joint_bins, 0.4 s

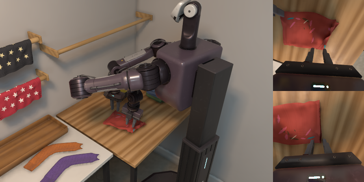R joints 81 -17 -111 54 -69 7 49, 448 137 837, -5 4 -100, 91 41 -3, 30. L joints 74 52 -112 141 -75 -42 110, 249 174 863, 15 1 -99, -90 -41 -14, 30. Torso joints 770. Base. Camera -626 895 1822, 63 -55 -54, -64 -77 3

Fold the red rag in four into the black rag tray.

120 124 122 117 133 128 123 69 132 125 131 116 140 158 70 37 128 128 128 128
